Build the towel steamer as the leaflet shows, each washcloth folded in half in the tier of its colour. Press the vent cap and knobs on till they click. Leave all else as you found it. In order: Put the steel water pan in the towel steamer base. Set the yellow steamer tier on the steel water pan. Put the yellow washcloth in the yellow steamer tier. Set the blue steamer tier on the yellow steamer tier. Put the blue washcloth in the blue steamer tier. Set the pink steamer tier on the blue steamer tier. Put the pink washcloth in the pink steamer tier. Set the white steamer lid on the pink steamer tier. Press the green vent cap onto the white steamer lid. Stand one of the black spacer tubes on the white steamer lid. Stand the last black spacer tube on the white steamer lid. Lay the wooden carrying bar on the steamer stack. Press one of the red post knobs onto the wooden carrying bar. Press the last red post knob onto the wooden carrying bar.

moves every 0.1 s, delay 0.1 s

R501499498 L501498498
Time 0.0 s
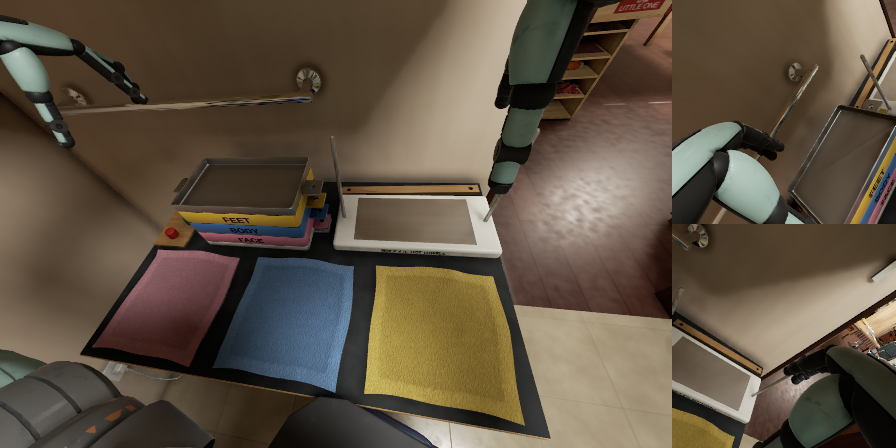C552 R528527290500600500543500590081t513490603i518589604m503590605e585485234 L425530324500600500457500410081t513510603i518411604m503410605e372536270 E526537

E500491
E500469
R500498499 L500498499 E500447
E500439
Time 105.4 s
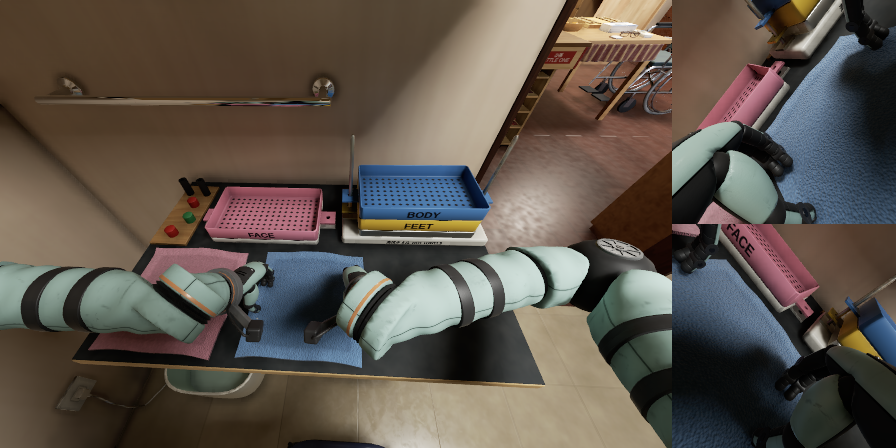C549 R507611301501600500495500600040t512513604i518566605m503566605e582568287 L464611304500600500478500402039t513486604i518434605m504435605e384557274 E503532

hold
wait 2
R501498499 L502497499
R502498499
hold
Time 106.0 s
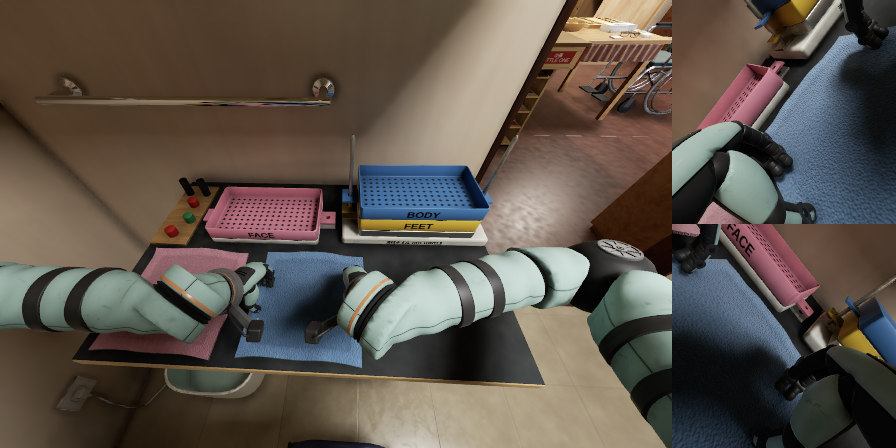C549 R507611301501600499494501600040t512513604i518566605m503566605e582569287 L464611304500600500478500402039t513486604i518434605m504435605e385558274 E503532

hold
hold
R500500499 L501500499
R500502499 L501503499
R501504499 L501506499
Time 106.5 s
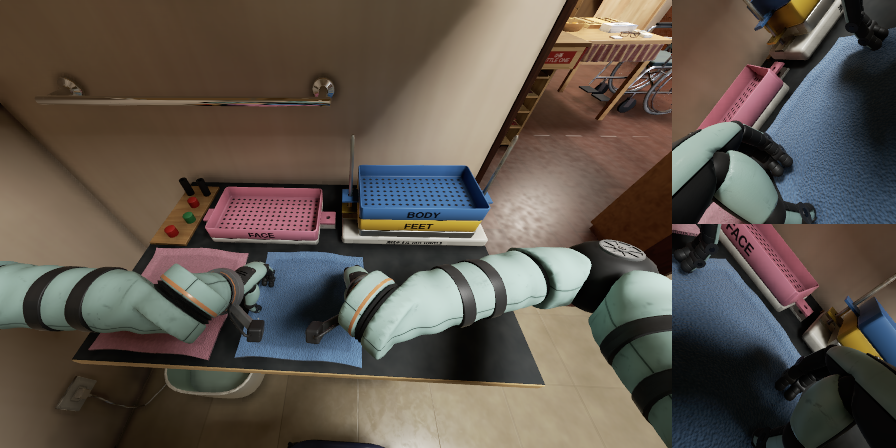C549 R507612301501600500494501600040t512513604i518566605m503566605e583569287 L464611304500600500478500402039t513486604i518434605m504435605e385558274 E503532

R501504499 L501506499
L500505499
L500503499
R500500499 L500502499499500500500m500499501
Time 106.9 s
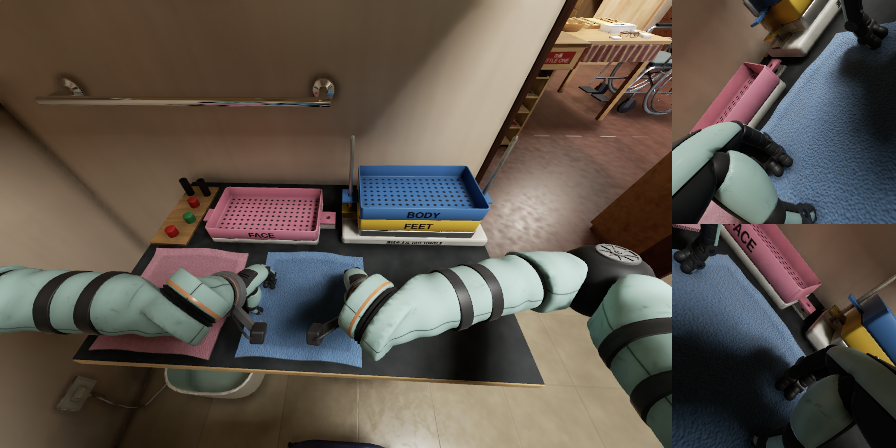C549 R507613301501600500494500600040t513513604i518566605m503566605e583570287 L464614304500600501478501402039t513487604i518435605m503435605e385560274 E503532

L500501499
R500500499
R500501499i499499500
Lt500500501
R501500499m501499500 L501501499
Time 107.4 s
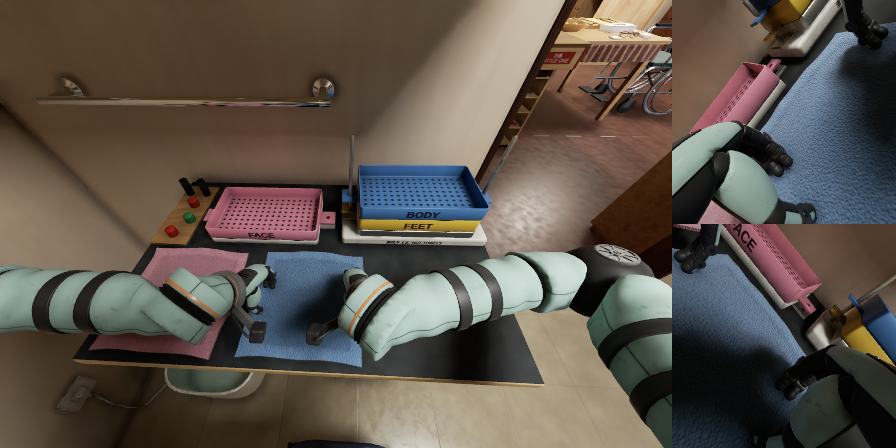C548 R507614301501600500494500600040t512513604i518566605m503566605e583570287 L464614304500600500478500402039t513487604i518435605m503435605e385559275 E503532

hold
L500501499t500501500
R500500499
Lm500498501
hold
Rt500505500i500495500m500495500 Lt500495500i500505500m500505500
hold
L500500499
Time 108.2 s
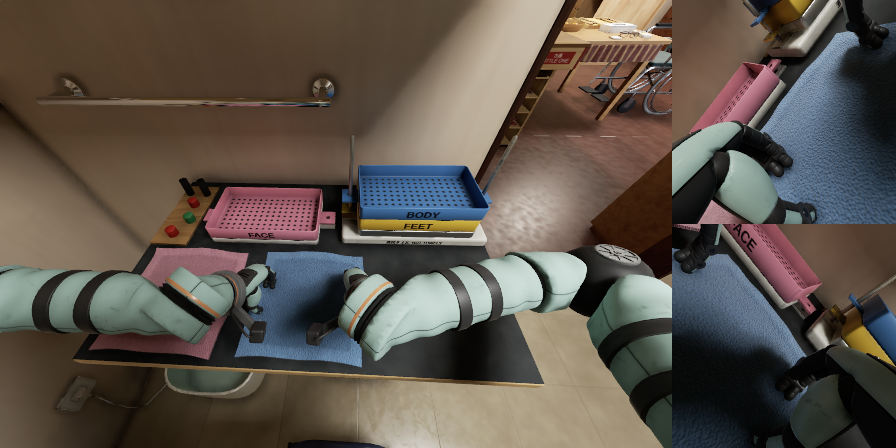C549 R507614301500600500494500600038t513514604i517565606m504564605e583570287 L464613304500600500478500402038t513487605i518435605m503436605e385559275 E503532

Rt500505500i500494500m500495500 Lt500499500i500505500m500506500
Rt500505500i500494500m500495500 Li500505500
R501501499t500505500i500494500m500495500 L501501498i500505500m500506500
Rt500506500i500492500m500495500 Li500506500m500506500
Rm500494500 L500501498i500506500m500502500
R500501498t500507500i500496499 Li500507500m500501499
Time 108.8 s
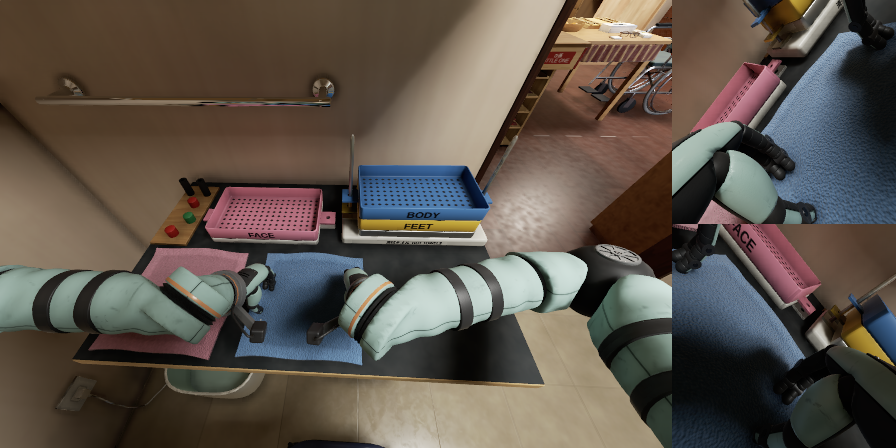C549 R507613301500600500494500600032t512516605i517561606m504559606e583570287 L464613304500600500478500402034t513486605i518440606m503439606e385559275 E503532

R500501498500500500500t500507499m500493499 Li500508500
Rt500507499m500493499 Li500507499
R501500498t500503499 Lt501488498i500510497m500505499
Rm499494500 Lt501477495i499517494m500509498
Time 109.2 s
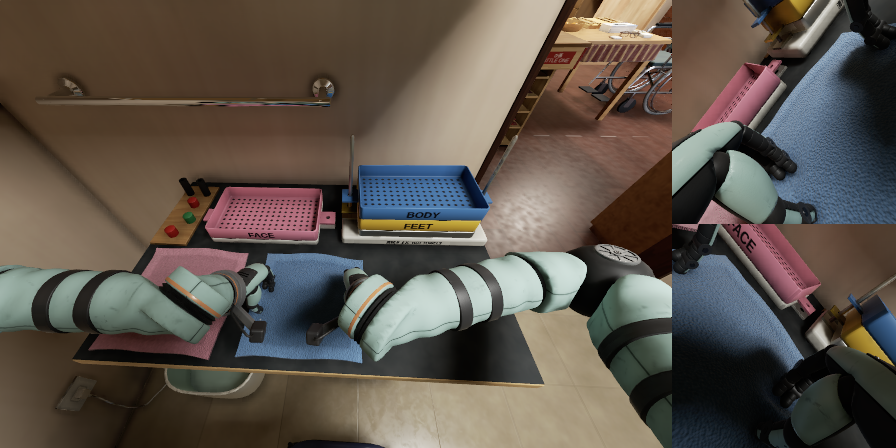C549 R507613301500600500494500600025t512519605i517558606m504555606e583570287 L464613305500600501478501402033t513487605i518442607m503440605e385559274 E503532

Rt501507499i500496499m500498499 Lt502470491i499521492m500511497
R500501499t502517495i500490497m500495497 Li499518493m500510497
Rt503526491i500484495m500492495 Lt502484494i499513495m500508498
Rt503526490i500484495m500491496
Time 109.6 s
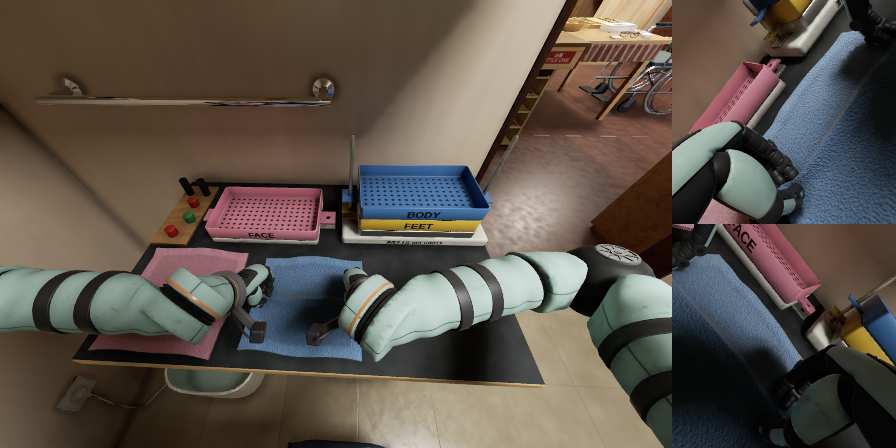C549 R507613301500600500494500600017t513524604i517555605m504552605e583570287 L464614304500600500478500402004t513469601i518454603m503449603e385560274 E503532

Rt502517493 L500500499t502484494i500514495m500505500
Rm500493498 L500501499t503483493i501516494m500505499
Rt502517493i499490496m500492498 Lt503482493m501505499
R501500499t502518492i499489495m500491497 Lt501480492i495516493m501506498
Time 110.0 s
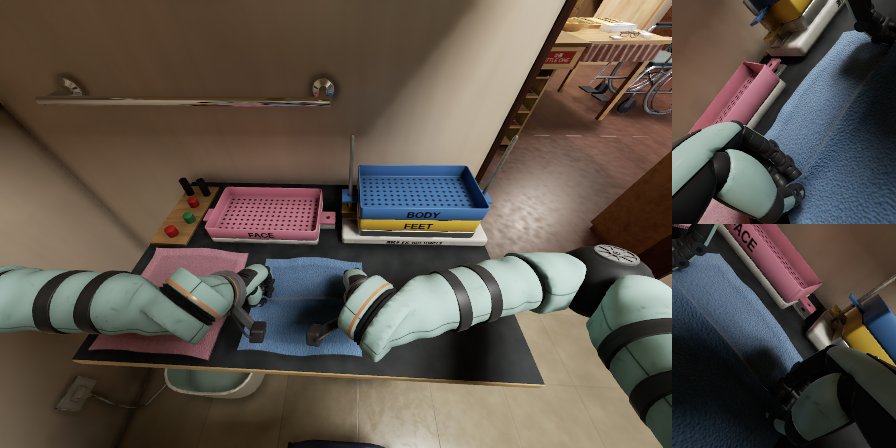C549 R507614301500600500494500600003t514533602i518548603m504549604e583571287 L464614304500600500478500402002t515469602i521456604m503454603e385560274 E503532

R501501499i499488496 Li496517492
Ri499487495m500490496 Lt501479491i496518492m500506498
Rt502519491 Lt501478490
Li497519492m500506498
Lt502477490
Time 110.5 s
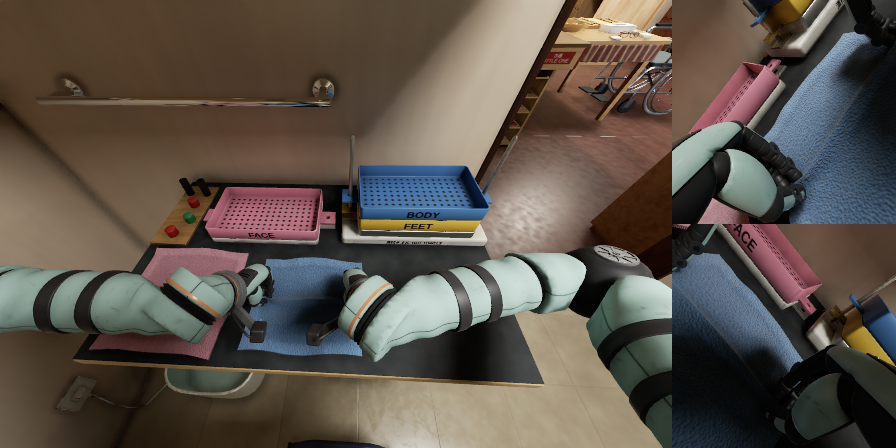C549 R507614301500600500494500600002t514533602i519548604m503548604e583571287 L464614304500600500478500402001t514470603i519456605m504456603e385560275 E503532

Rm501490496 Li497519491m500506497
Lt502475489i497520490
Rt502520491 Lm500506498
Ri498487495
L500502498m501506497
Ri498486494 Lt502474488
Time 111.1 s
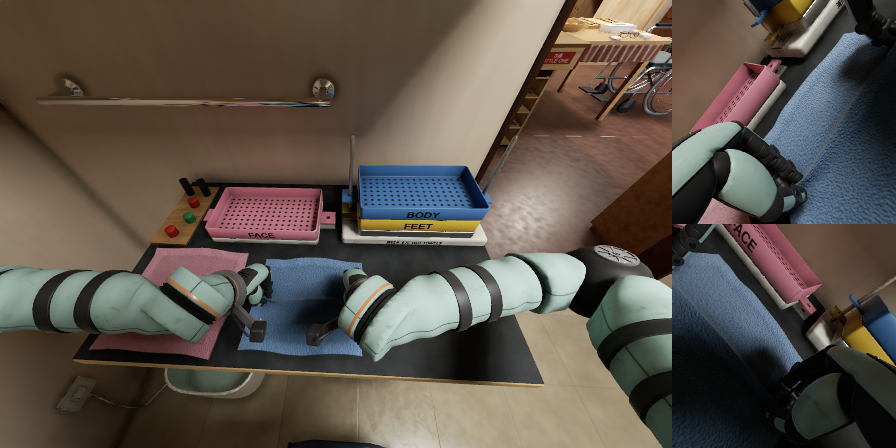C549 R507614301500600500494500600002t514533602i518548604m503548605e583571287 L464613305500600500478500402001t514471604i519457605m503458604e385559275 E503532

hold
Rm501490496 Lm500506497
R501500498 L500501498
hold
Rt503521490 L500502498
R501501498
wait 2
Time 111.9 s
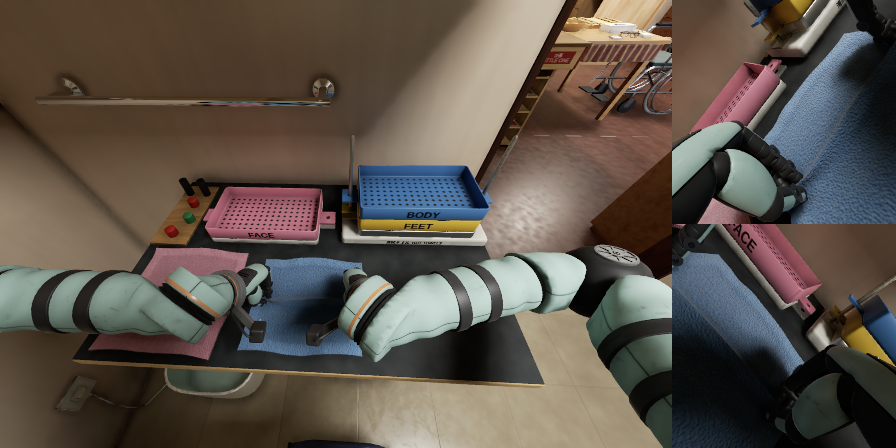C549 R507614301500600500494500600002t513533603i516548604m503548605e583571287 L464613304500600500478500402001t514471604i519457606m504458604e385559274 E503532

R501497498 L500497498
R501491498 L500492498
R501484499 L501486499
R501480499m501490496 L501480499e500492501
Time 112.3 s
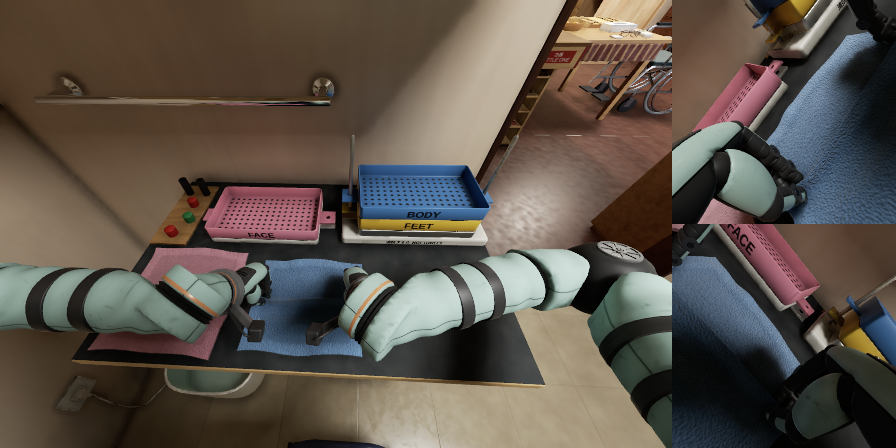C549 R507611301500600500494500600002t513533603i515548604m503547605e583569287 L464611304500600500478500402001t514471604i519457606m504458604e385558274 E503532

R501478499 L502477499e500514497
R501478500 L502477500e503539493
R502478501i501485494 L501479501e505535496
R503478501 L502479502e506513503
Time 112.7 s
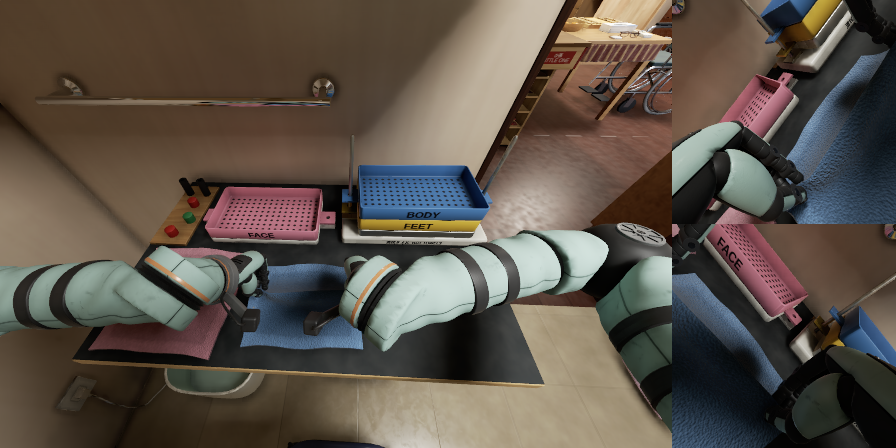C549 R507602301500600500494500600002t513533603i515548604m505547606e582562289 L464602304500600500478500402001t514471604i519457606m504458604e385564273 E503532

R504479502t503522490m499490495 L504479502e506496508
R505479502 L505478502e505489509
R505478502 L505478502
R505479503t503523489i501485493m501490495 L505479503
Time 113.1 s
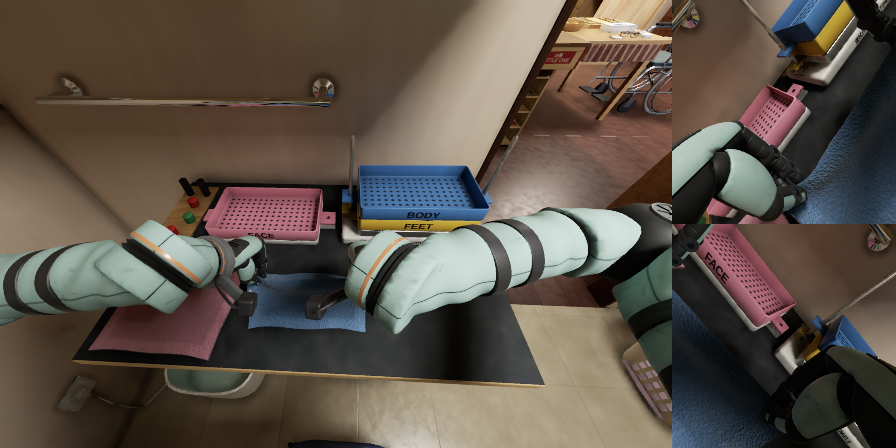C549 R509594303500600500494500600002t513533603i515548604m503546605e584555290 L466593306500600500478500402001t514471604i519457606m504458604e387564276 E503532

R505480503 L505480503
R507480503 L506480503
R510481503 L510480503
R513483504 L513482504
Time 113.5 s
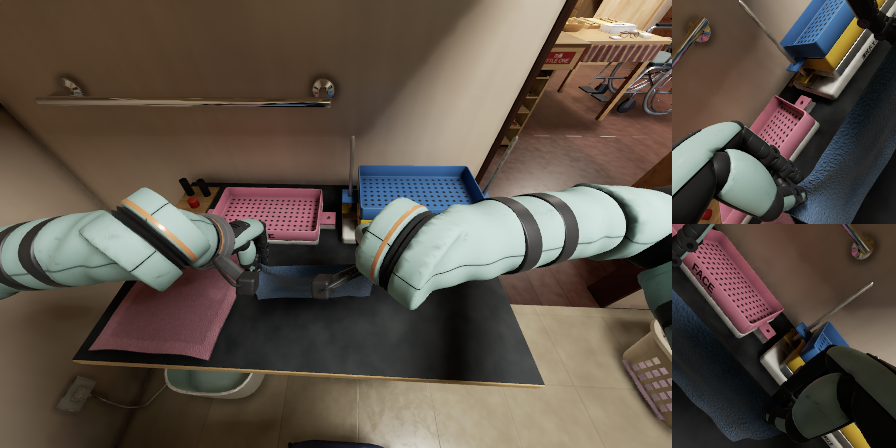C549 R512585304500600500494500600002t513533603i515547604m504546606e586548289 L468585307500600500478500402001t514471604i519457606m504458604e390558280 E503532

R516485504 L515485504
R517487503e516501493 L517488503
R518489503 L518489503
R518490504 L518489504
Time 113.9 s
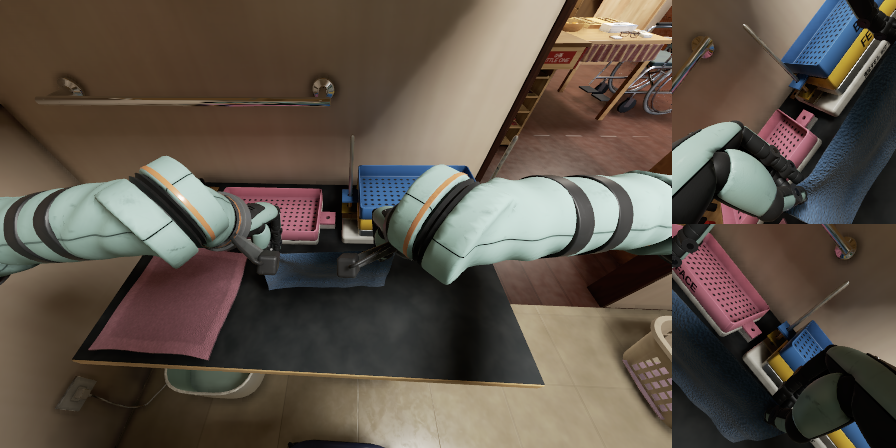C549 R518579306500600500494500600002t513533603i515547604m504546606e593545286 L475579309500600500478500402001t514471604i519457606m504458604e396552286 E503532

R518489504 L518488503
R518489503 L517489503
R514491502 L514491502
R510494501 L510494501e512502506
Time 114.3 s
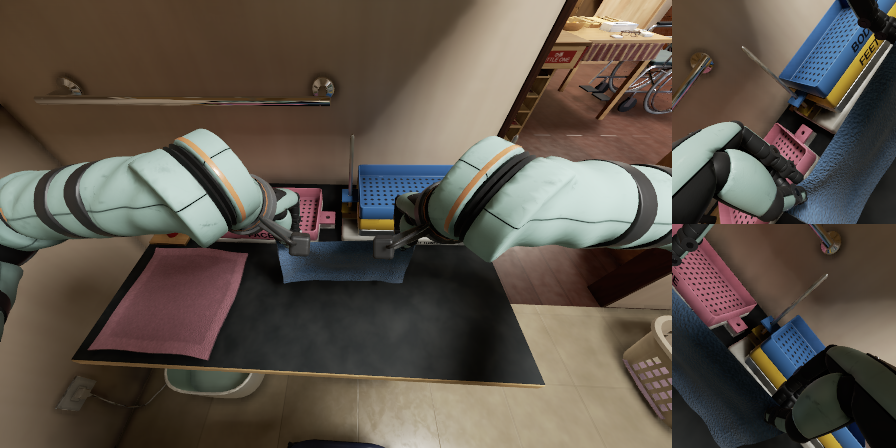C549 R526575308500600500494500600002t513533603i515547604m504546606e600544282 L482575311500600500478500402001t514471604i519457606m504458604e404548291 E503532

R505496500 L505496500
hold
hold
hold
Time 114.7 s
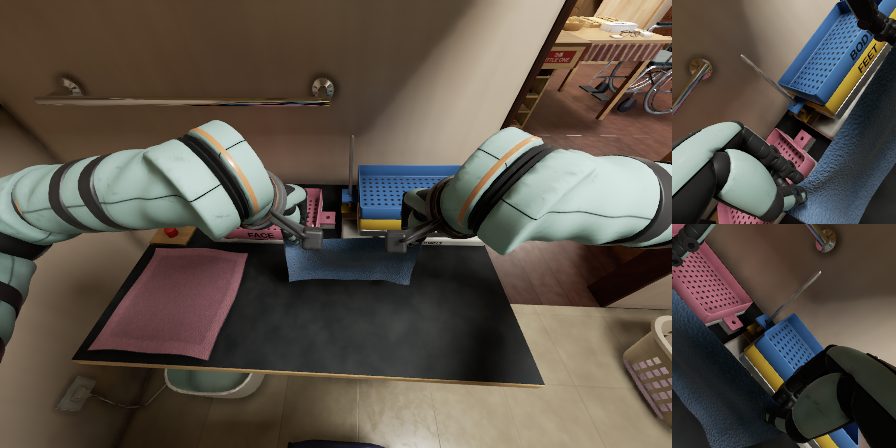C549 R528574308500600500494500600002t513533603i515547604m504546606e602543280 L485574311500600500478500402001t514471604i519457606m504458604e407548293 E503532

hold
hold
L499499499
hold
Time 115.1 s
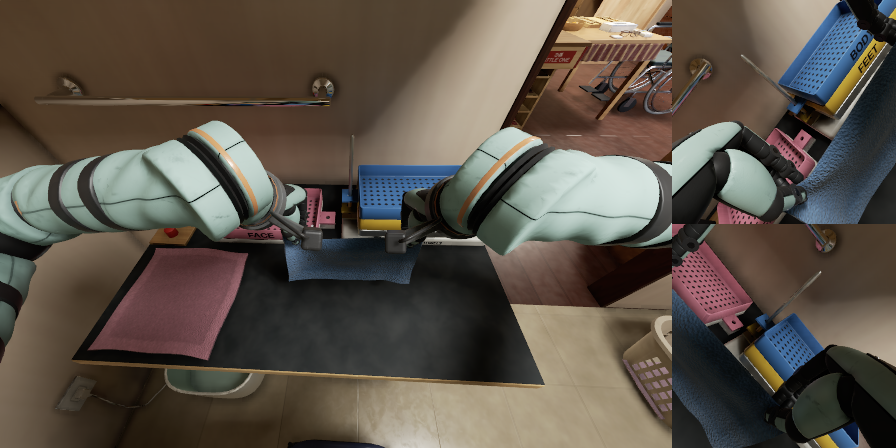C549 R528574308500600500494500600002t513533603i515547604m504546606e602543280 L485574311500600500478500402001t514471604i519457606m504458604e407548293 E503532

hold
hold
hold
hold
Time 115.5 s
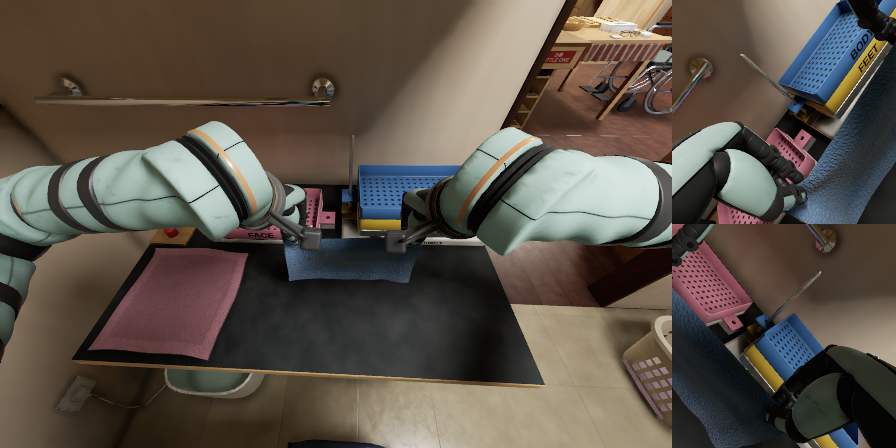C549 R528574308500600500494500600002t513533603i515547604m504546606e602543280 L484574312500600500478500402001t514471604i519457606m504458604e407548293 E503532

hold
hold
hold
hold
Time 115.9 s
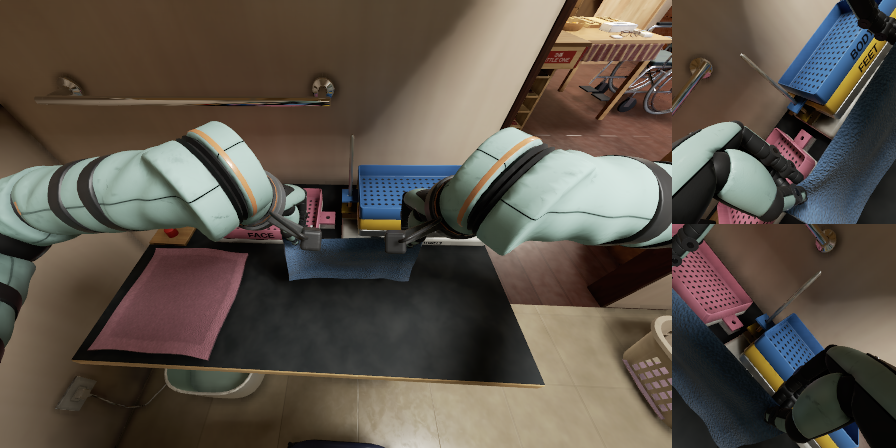C549 R528574308500600500494500600002t513533603i515547604m504546606e602543280 L484574312500600500478500402001t514471604i519457606m504458604e407548293 E503532

hold
hold
hold
hold
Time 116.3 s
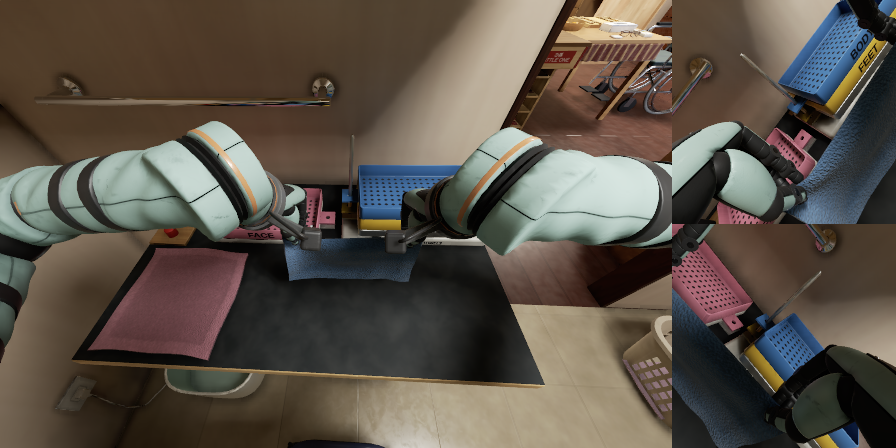C549 R528574308500600500494500600002t513533603i515547604m504546606e602543280 L484574312500600500478500402001t514471604i519457606m504458604e407548293 E503532

hold
hold
hold
hold
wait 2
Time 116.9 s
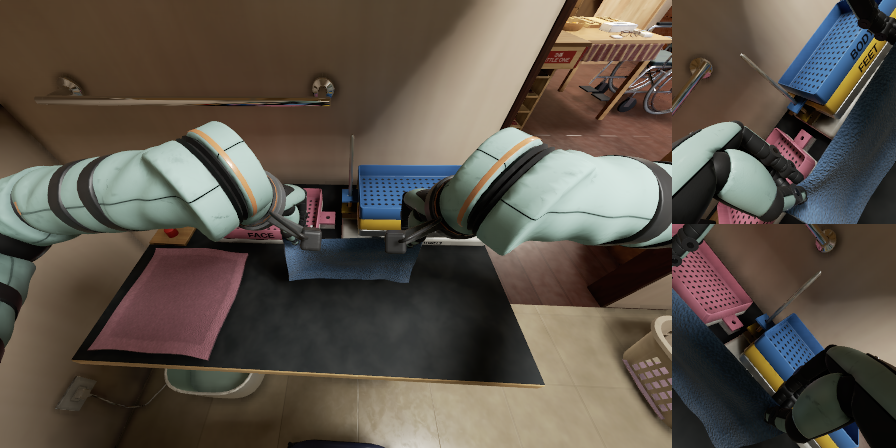C549 R528574308500600500494500600002t513533603i515547604m504546606e602543280 L484574312500600500478500402001t514471604i519457606m504458604e407548293 E503532

hold
R505497500 L504497499
R510495500 L509495500501499500500
R515493500501499500500 L515494500
R519492501 L519492501
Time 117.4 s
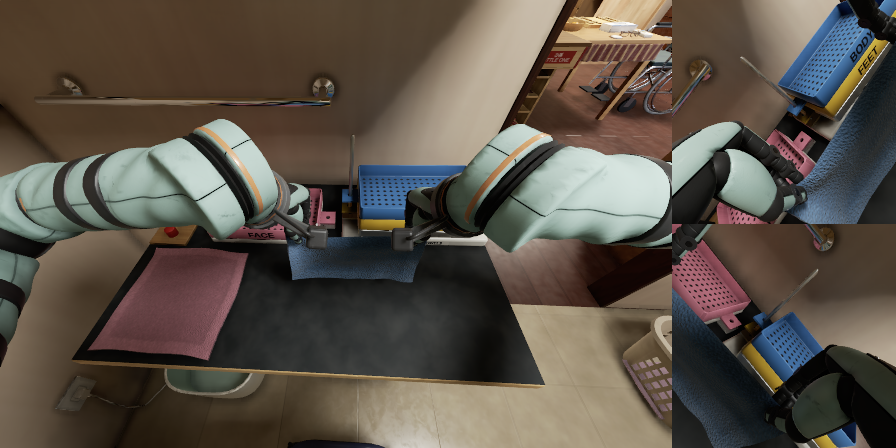C549 R530574309500600500494500600002t513533603i515547604m504546606e604543279 L486573312500600500479500402001t514471604i519457606m504458604e409547294 E503532

R521492502e517506486 L520491501501499500500
R521491501501499500500 L520491501
R520491501 L520492501501499500500
R520492501 L520492501
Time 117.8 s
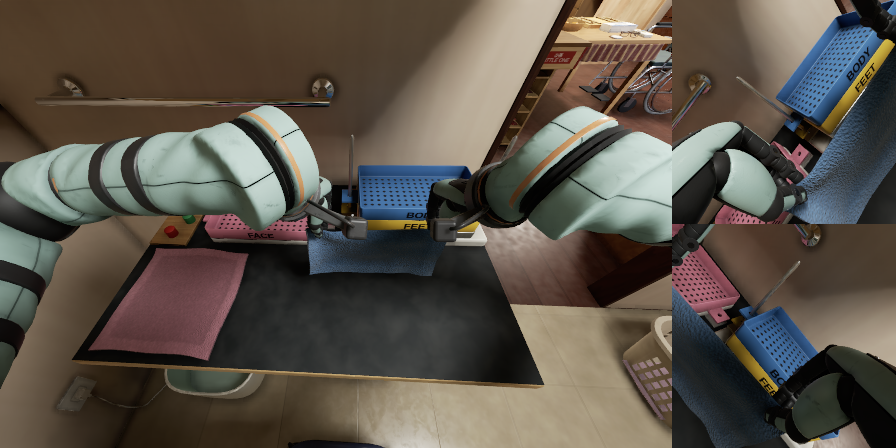C549 R538571310500600501493499600002t513533603i515547604m504546606e611544272 L495571313500600501480501402001t514471604i519457606m504458604e417543297 E503532

R520492502501499500500 L519491501501499499500e521499506
R520491502 L519491501
R520491502 L520492502501500500500
R520491502501500499500 L520491502502499500500
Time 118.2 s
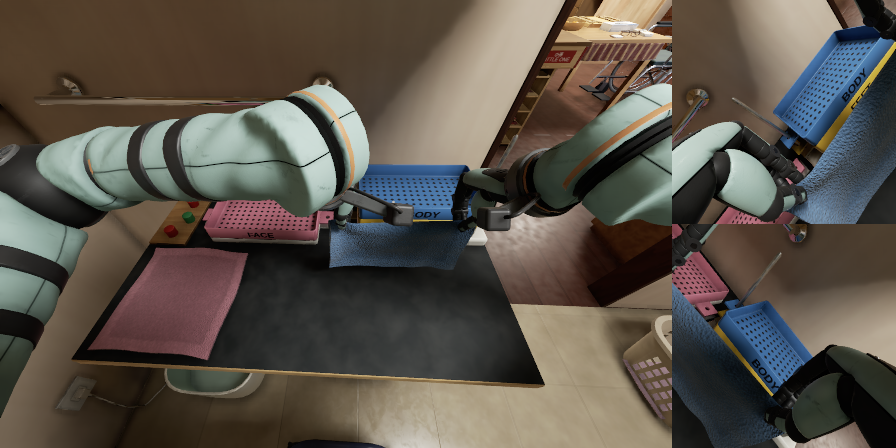C549 R547567311500600502491498600001t513533603i515548604m504546606e618544265 L504567314500600502481502402001t514471604i519457606m504458604e427540300 E503532

R519492503502499499500 L519491503
R518492505 L518491506502500499500
R517492509501500500500 L516492509502500499500
R515492512502500500500 L514493511502500500500
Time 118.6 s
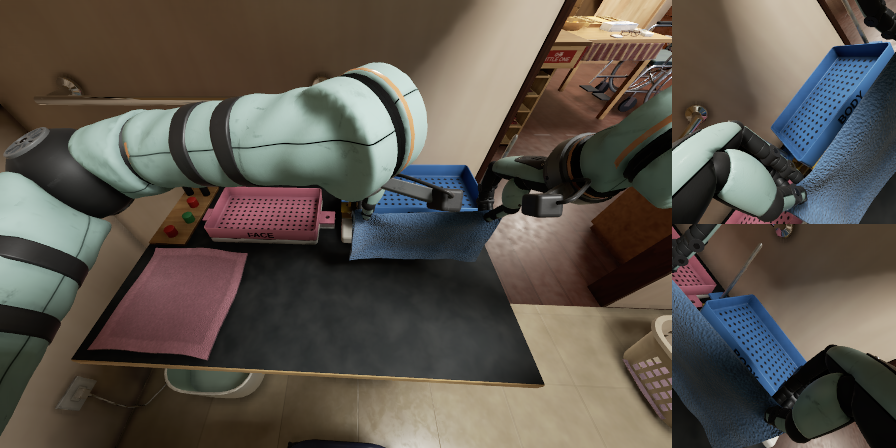C549 R556564313500600504490496599001t513533603i515548604m504546606e623543258 L512564316500600504482504402001t514471604i519457606m504458604e435537301 E503532

R513493514503500500500e502509498 L513493514503500500500e516508501
R512494515503500499500 L512493515503500499500e514511501
R510495516503500499500 L509494517503500499500e512511501
R508495518503500500500 L507496518504500500500
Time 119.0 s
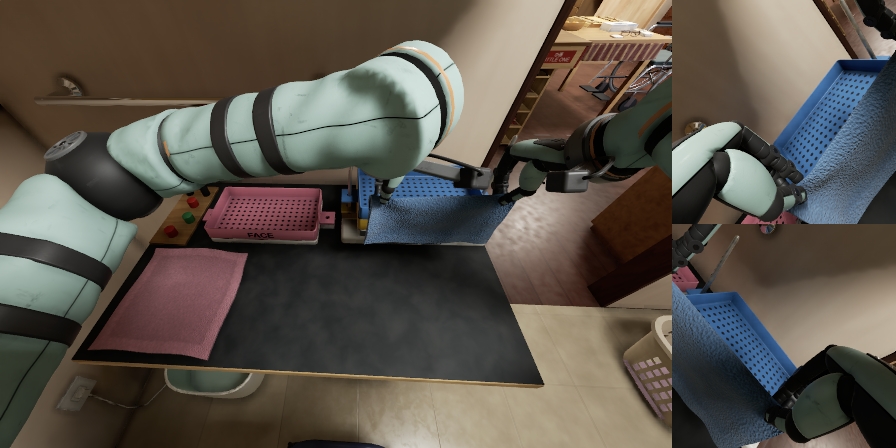C549 R562562319500600507490493599001t513533603i515548604m504546606e624545256 L519562322500600507482507402001t514471604i519457606m504458604e442538301 E503532

R505497519503500500500 L504498519504500500500
R502498519504500499500 L502499520503500499500
R500499520504501499500 L500499520503500499500
R500499520504501500500 L499499520504500500500
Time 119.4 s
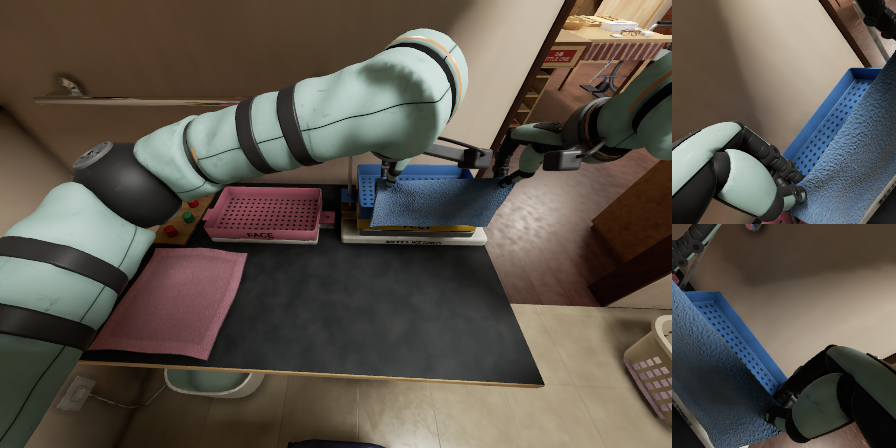C549 R565561328500599511490489599001t513533603i515548604m504547606e622548258 L522561331500599511483511402001t514471604i519457606m504458604e445542301 E503532

R500501519504500500500 L499501520504501500500
R500502519 L499502520504501499500
R500504519503500499500 L499505520504500499500
R500507518504500499500 L499508519504500500500
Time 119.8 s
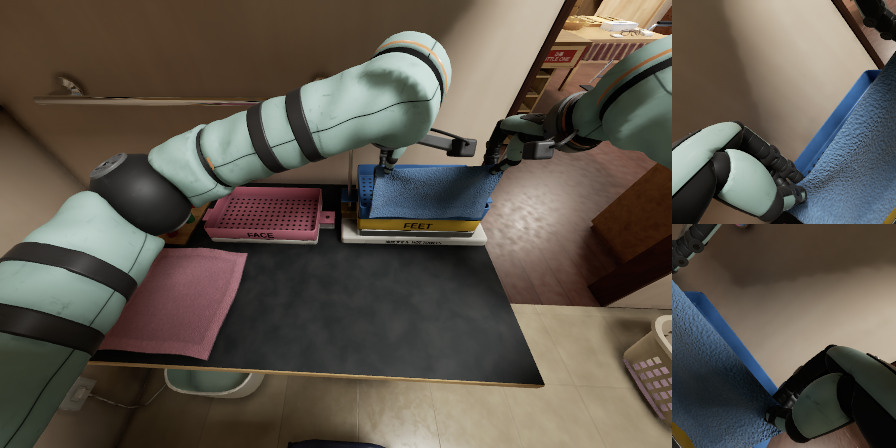C549 R566562337500599515490485598001t513533603i515548604m504547606e619552263 L522562340501599516482516403001t514471604i519457606m504458604e447545301 E503532

R500510516505500500500 L499510517504500500500
R500511515504500500500 L499511516504500499500
R500512514504500500500 L499513515504500499500
R500513514 L499514514503500500500
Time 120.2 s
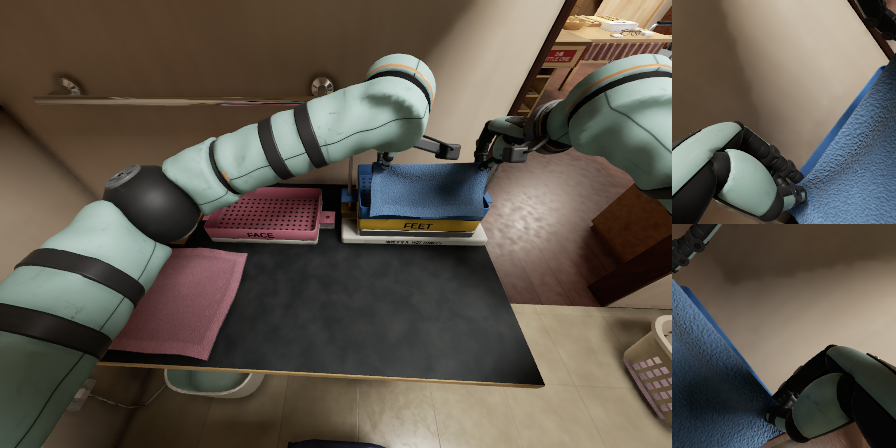C549 R566567345501598521490479597001t513533603i515548604m504547606e617557265 L523567348501598521483521404001t514471604i519457606m504458604e447549301 E503532

R500514513503500499500 L499514513502500500500
R500515513 L499515513502500500500
R500516512 L499516512
R500516511501500500500 L499516511502500499500
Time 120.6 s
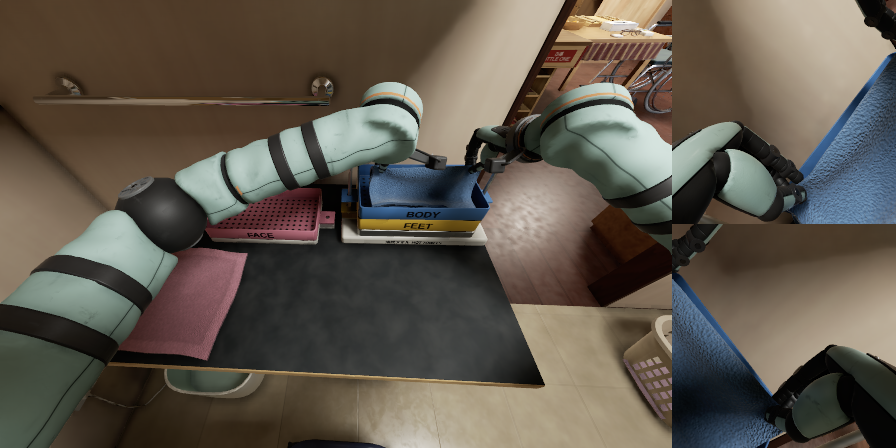C549 R567574352501597524490476597001t513533603i515548604m504547606e615563266 L523574355501597524483524405000t514471604i519457606m504458604e448553301 E503532

R500515511 L499516511
R500515511502501500500 L499517511
R500516511 L499516511
R500516510 L499515511
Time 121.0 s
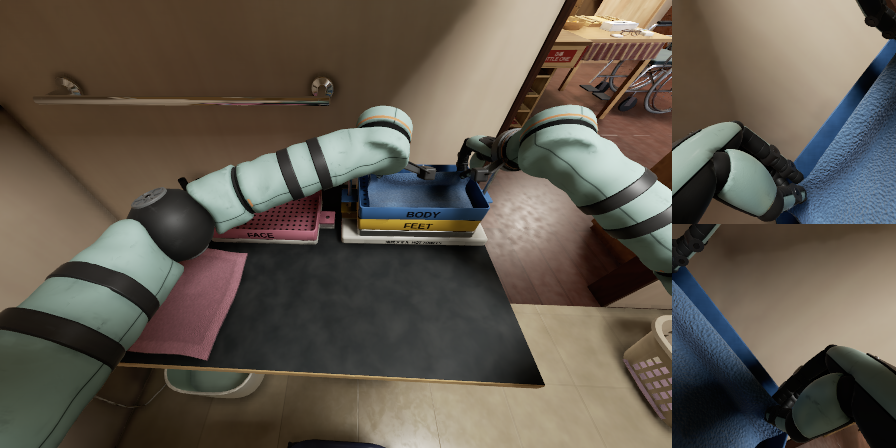C549 R567582358501597525490475596001t513533603i515548604m504547606e612568268 L524582360502597526483526405000t514471604i519457606m504458604e449556300 E503532

R500512508 L499513508
R499508505 L498509505
R499503502 L498504502
R499500500
